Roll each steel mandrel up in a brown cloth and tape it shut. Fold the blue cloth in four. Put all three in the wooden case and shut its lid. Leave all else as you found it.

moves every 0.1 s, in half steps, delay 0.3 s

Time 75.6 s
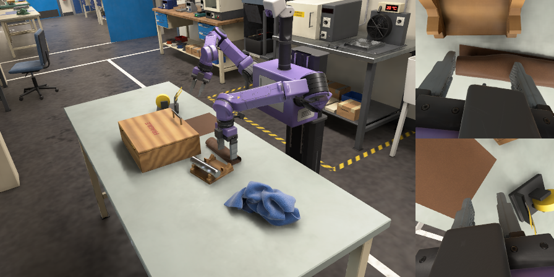C529 R472657654457590492411458517032e506612744 L509684545500600501450499586084e591615541

R465494573514486519496e508572556
R467494566511488518500e509568547
R469496561511488516500e509566539
R473498551510490514500e509558533
R477498544509492510500
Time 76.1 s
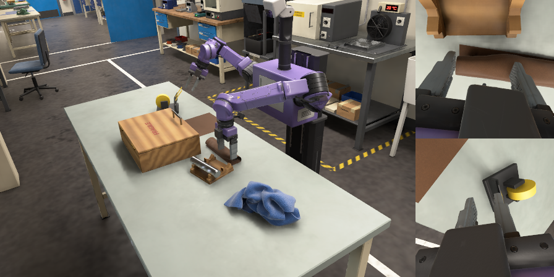C529 R464656671445584493416445502028e507628757 L509684545500600501450499586083e591615541

R484498532507496509500
R489496520504496505497
R495498510503498503497
hold
hold
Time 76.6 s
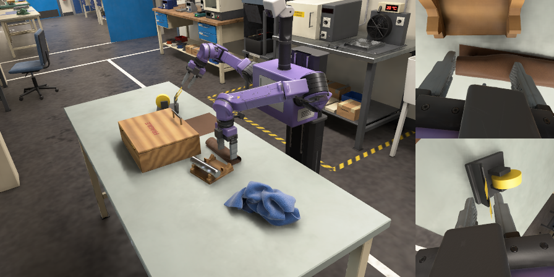C529 R459655681439579494421439494028e509637762 L509684545500600501450499586083e591615541

hold
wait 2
L500496500498504499500
L500488500498508501500
L501480502498514501500e503502497
L501478504498520501500
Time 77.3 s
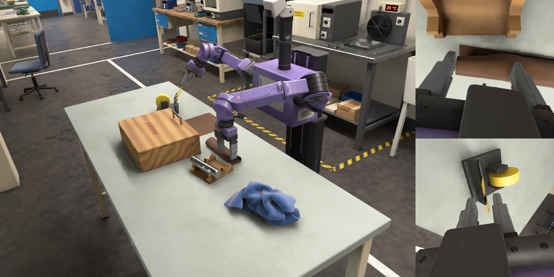C529 R458655682438578495422438492025e509638763 L509684545500600501450500587084e591614541

L501484504498524501500
L499490504498526501497
L500494506498528501500
L498496509496530501497
L499496511496532501500
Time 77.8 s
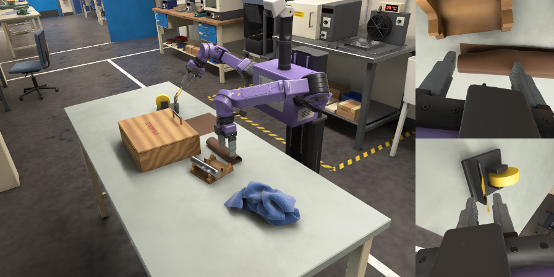C529 R458655681438578495422438492025e509638763 L509681546500600499463501593081e592615540

L499498511494534502497
L498498513494536502500
L498498515495540504495
L496498516495542504500e504512491
L496498516495542504496e504514491
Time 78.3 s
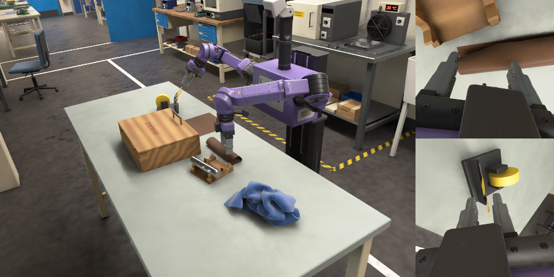C529 R458655681438578495422438492025e509638763 L508680548498600496486504599075e592615540

L496498516493544504500e504514491
L496498516493544504495
L497498518493544504500
L497498520493544504496
L497500520493544504500
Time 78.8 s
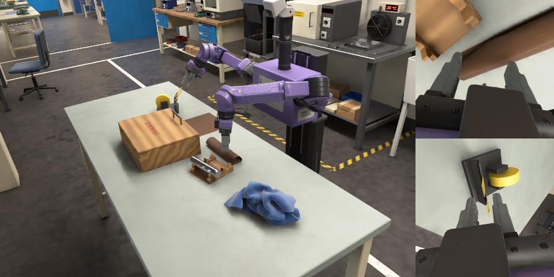C529 R458655681438578495422438492025e509638763 L508680551494600493518508598061e593617538

L495500518493542504496
L495500518493542504500
L495498518493540504497
L496498516493538504500e502512493
L496498516492536502497e500512494
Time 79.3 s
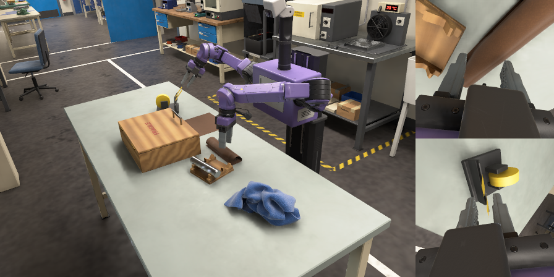C529 R458655681438578495422438492025e509638763 L507679555488599490548514587053e594619537

L496500514492534502500e500512494
L496500514492532502500e501508496
L498500513493528504500e503508495
L497500511495526504500
L496502509494524502500
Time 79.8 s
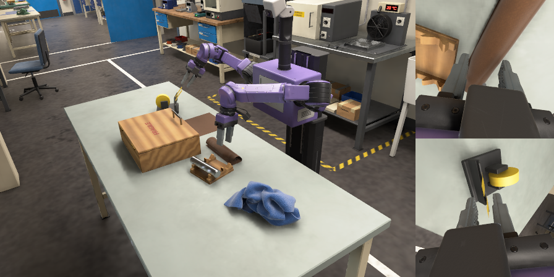C529 R458655681438578495422438492025e509638763 L506679559483598489569520570047e594621536

L496506509494522502500
L498510507494520502500
L498512507494518502497
L499512504494514502500
L499512504496510501500
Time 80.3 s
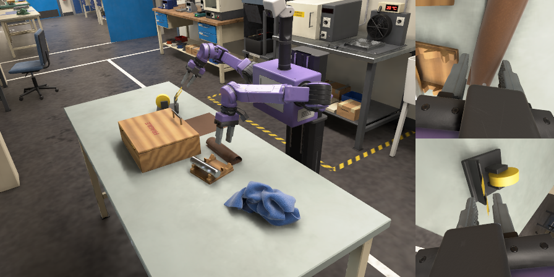C529 R458655681438578495422438492025e509638763 L505680561479597488580524555047e594622535

hold
hold
hold
hold
L502500499501500498495
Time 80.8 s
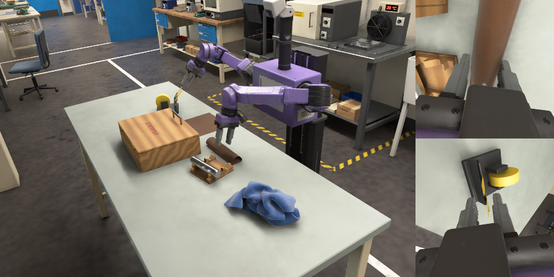C529 R458655681438578495422438492025e509638763 L505682562477597487583526549044e594623535

L502500501504500493483
L505502505508500485500
L506502507512500478488
L507502509516500475500
L507502509516502475494
L506502507513500480500
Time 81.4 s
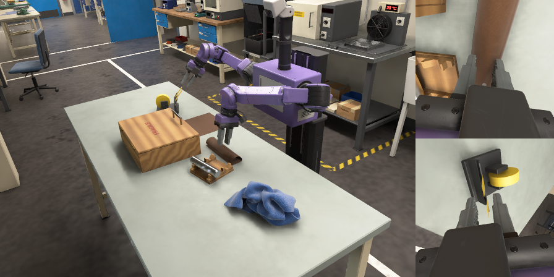C529 R458655681438578495422438492025e509638763 L505682562483598490584520550015e592622536

L505502505510500485500
L502504501505500490500
L502506501e491510498
L500508500
L500508500
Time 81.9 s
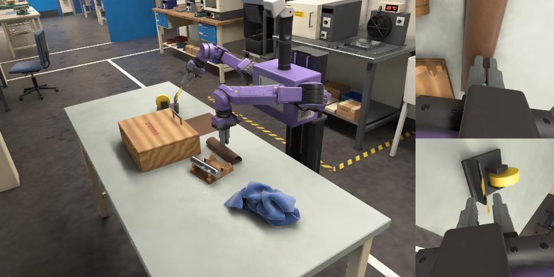C529 R458655681438578495422438492025e509638763 L507683564498600499586502551008e587622538

R500500500 L500508500
L500508500
hold
L498506499
L495506497
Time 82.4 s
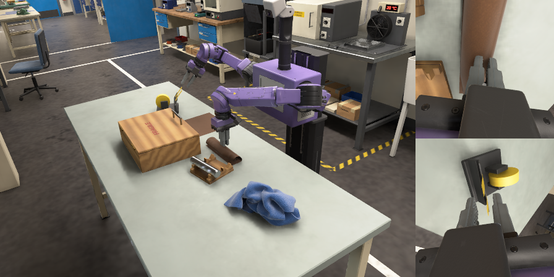C529 R458655681438578495422438492025e509638763 L507684564500600500586501550008e586623538

L493506496
L493506496
L492504494
L490504495
L490504493
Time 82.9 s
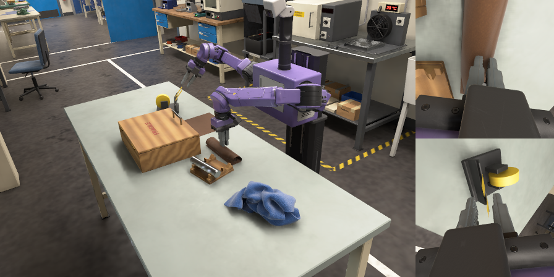C529 R458655682438578495422438492025e509638763 L506684563499600500586501550008e586623538

L488504493
L487504491
L485504490
L482506488
L482504488
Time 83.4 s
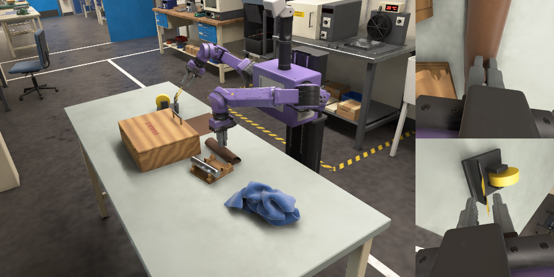C529 R458655682438578495422438492025e509638763 L504684562500600500586501550008e584624538

L483504490
L483504490
L483504490
L482504488
L485504490
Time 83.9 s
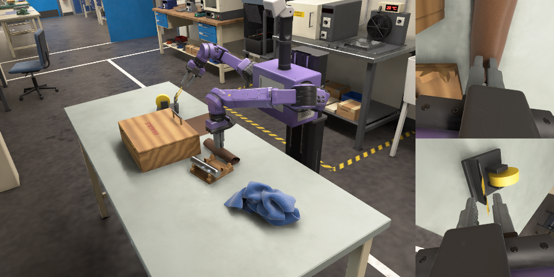C529 R458655682438578495422438492025e509638763 L500684560500600500586500550008e581624540

L485504490
L487504491
L488504493
L490504495
L492504494
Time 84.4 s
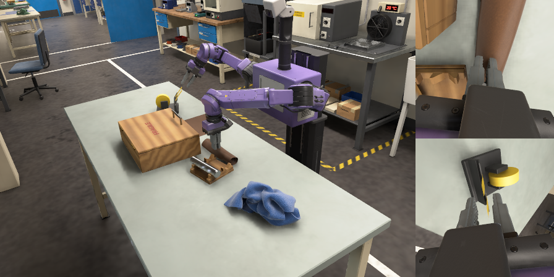C529 R458655682438578495422438492025e509638763 L497684558500600500586500550008e579624541

L492504494
hold
L495504497
hold
L498504499
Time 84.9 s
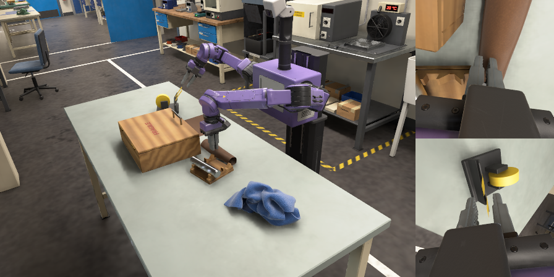C529 R458655682438578495422438492025e509638763 L495684557500600500586500550008e577625542

hold
hold
hold
hold
hold
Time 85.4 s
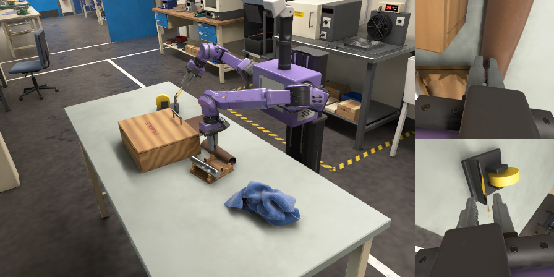C529 R458655682438578495422438492025e509638763 L494684556500600500586500550008e577625542

hold
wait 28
L499504498500500500509
L500500500
L502496499498500501500
L502492501499500502500
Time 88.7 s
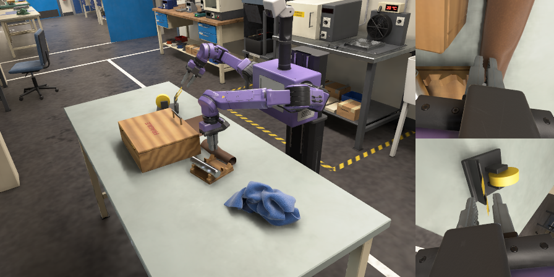C529 R458655682438578495422438492025e509638763 L494684556500600500586500550009e577625542

L502488501497500505513
L503486503497500505500
L505486505497500505500e511498495
L505488505495500505512e512500492
L505494505496500507500e516500491
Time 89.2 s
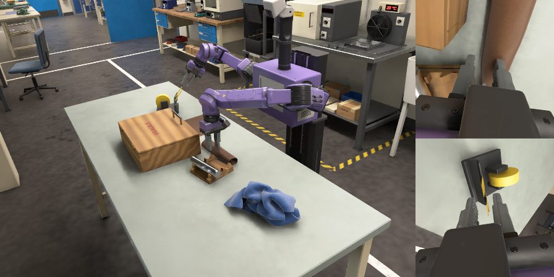C529 R458655681438578495422438492025e509638763 L495683557498600499586503550030e578624542

L508498506495500510513
L508500506495498510500
L510502505495500510500
L510504505495500510505
L510506505495500510500
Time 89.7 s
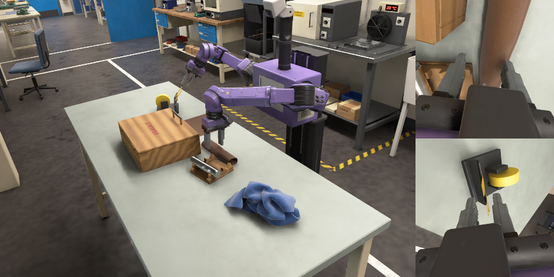C529 R458655681438578495422438492025e509638763 L496681558492600495586510550055e582623540

L508506506496500507500
L505508505497500505500
L501510502
L499514498
L498514499
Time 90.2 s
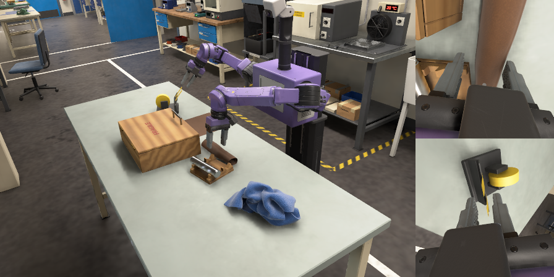C529 R458655681438578495422438492025e509638763 L498683559486599492585517550060e585623538

L498514499
L498514499
L499514498
L499514498
L499514498
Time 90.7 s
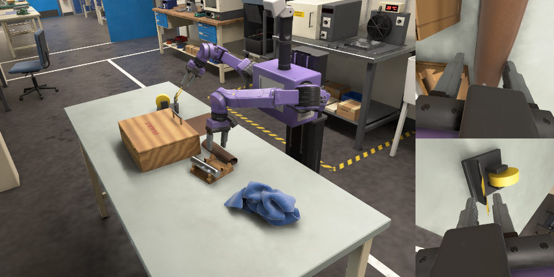C529 R458655681438578495422438492025e509638763 L497685559485599491585517550060e585624538

L498514499
L498514499
L498512499
L498510499
hold
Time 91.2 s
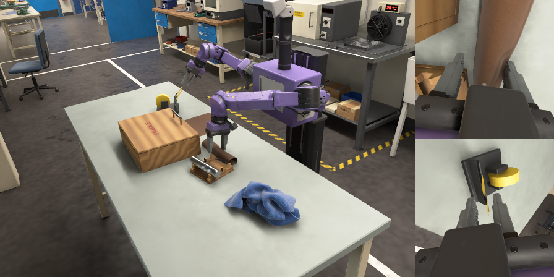C529 R458655681438578495422438492025e509638763 L497689558485599491585517550060e584625538

L500504500
hold
hold
hold
L503500503
L507500504
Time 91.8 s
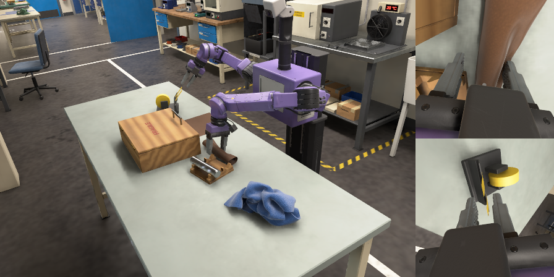C529 R458655682438578495422438492025e509638763 L497690558485599491585517550060e584626538

L510502507
L512502507e510506493
hold
L505500503501500502494
hold
L498500501500500500494
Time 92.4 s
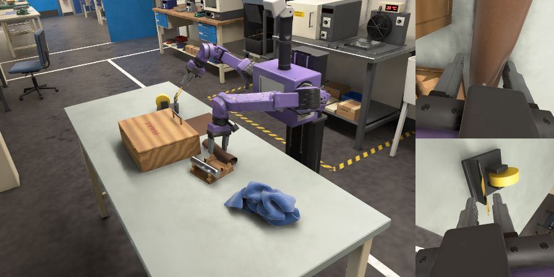C529 R458655682438578495422438492025e509638763 L498690559485598491585517550060e585626537

L498500499500500500494
L495500497500500500494
L495500497
L495498497500500500494
L495498497
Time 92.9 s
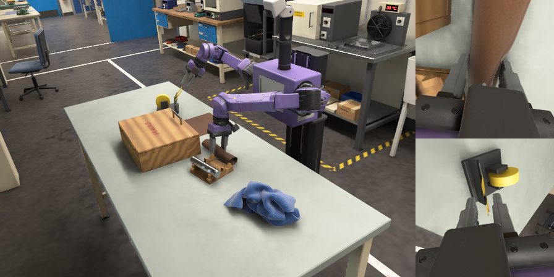C529 R458655682438578495422438492025e509638763 L498690559485598491585518550044e585626537

L495498497500500500497
hold
hold
hold
L500500500498500501494
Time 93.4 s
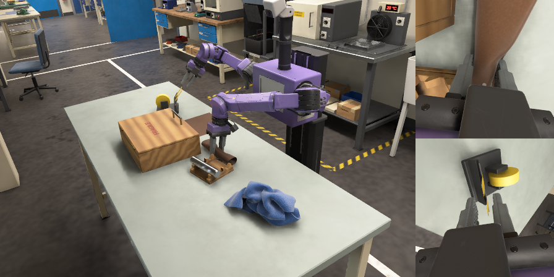C529 R458655682438578495422438492025e509638763 L497690559485598491585518550035e585626537

hold
L500500500500500500494
hold
hold
hold
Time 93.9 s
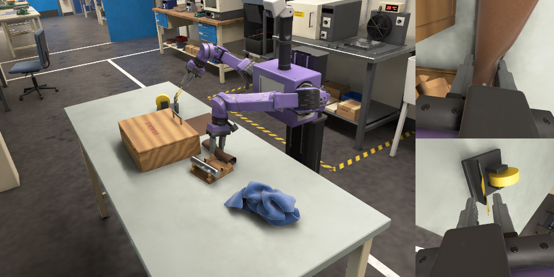C529 R458655682438578495422438492025e509638763 L497690559485598491585518550034e585626537

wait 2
L500498500
L500496500
L500492500499500498500
L502490499
L502488501499502498500
L504488501501502498500
L505488505501500498500
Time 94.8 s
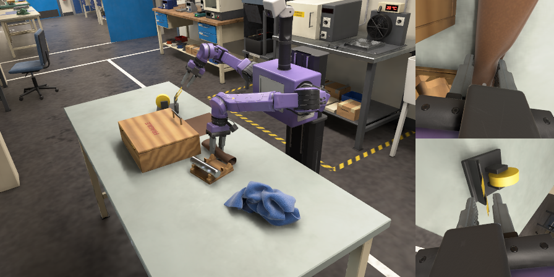C529 R458655681438578495422438492025e509638763 L497690559486599491585517550034e584626537

L510492505503500495500
L515494510504500493500
L520494513505500490500
L528496517509500487500
L532496518510500485500
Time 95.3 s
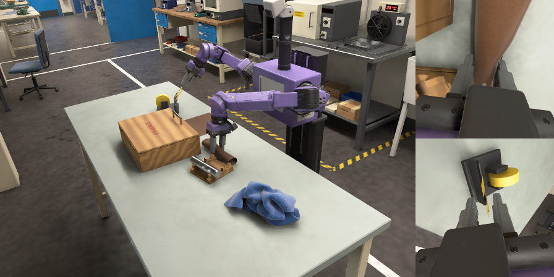C529 R458655681438578495422438492025e509638763 L499688559489599493586513550034e584625538

L535496521510500483500
L538496523510500483500
L540496524511500480500e502500499
L540496524511500480500
L540496522512500482500
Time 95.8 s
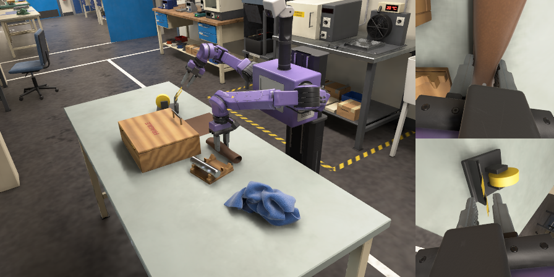C529 R458655681438578495422438492025e509638763 L505688563500600500587501550034e585624538

L538494523510500483500
L535494521510500483500
L533494520508500485500
L525496516507500488500
L522500512505500490500
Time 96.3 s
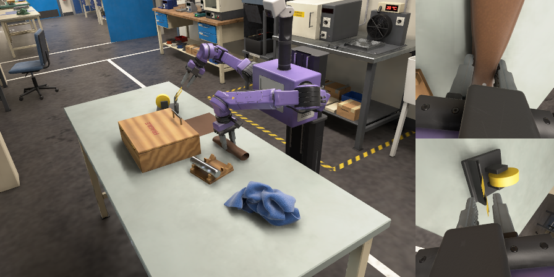C529 R458655681438578495422438492025e509638763 L513688568513599507586485549034e585624538

L517504510504498493504
L514506506502500493500
L512508505503500495500
L510510505503500495500
L510512505
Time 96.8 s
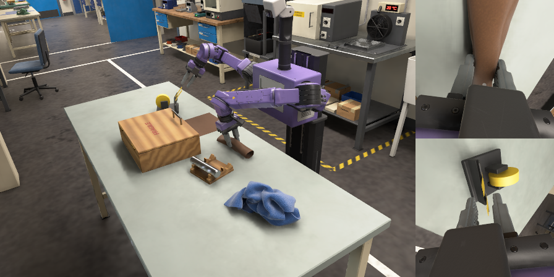C529 R458655682438578495422438492025e509638763 L517687570519597511584478549032e586623538

L509514504501500496500
L507516502
L507516502
L504514501501500498500
L504516501502500499513
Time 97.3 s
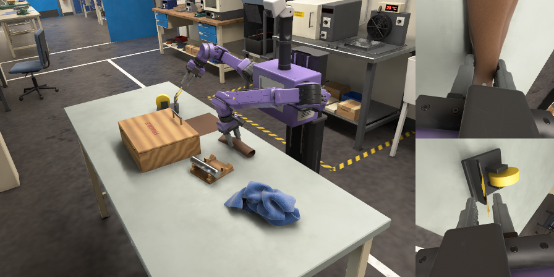C529 R458655682438578495422438492025e509638763 L519687571521597512584475549033e586623538

hold
hold
hold
L500500500500500500512
hold
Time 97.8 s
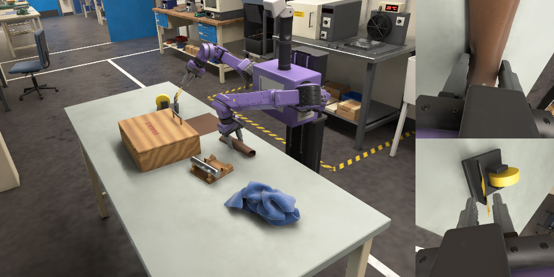C529 R458655681438578495422438492025e509638763 L519690572522597513584474548046e586623538

hold
hold
hold
L500492500498500501500
L498486499499500502497
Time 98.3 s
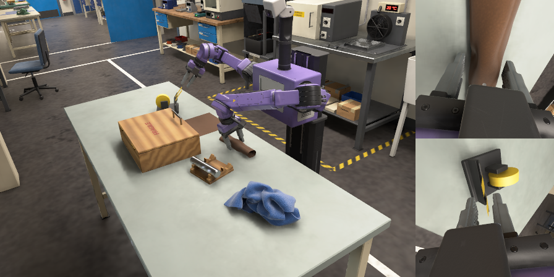C529 R458655681438578495422438492025e509638763 L519690572522597513584474548058e586624538

L495476497497500503500
L493468496495498505500e506492500
L492462494496498507500
L492462494495498510495
L495468495495500510500
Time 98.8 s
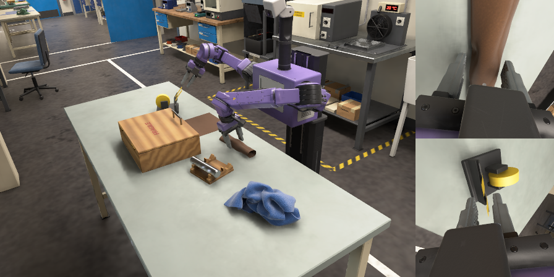C529 R458655681438578495422438492025e509638763 L519686571520597511584477549055e586622538

L495476497495500510494
L497486497495500510500
L499494498495500510494
L502500499495500510500
L502500501495500510494
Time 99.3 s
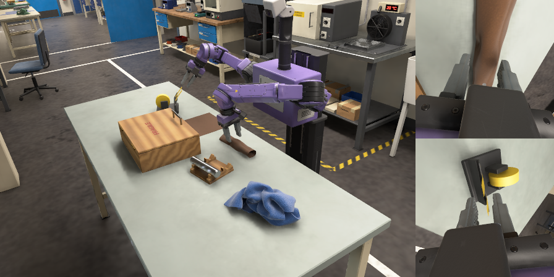C529 R458655682438578495422438492025e509638763 L517680570513599508585485550044e589620538

L504500501495500510500
L505500503495500510494
L507504504494500508500
L510506505496500507494
L512512507495500505500
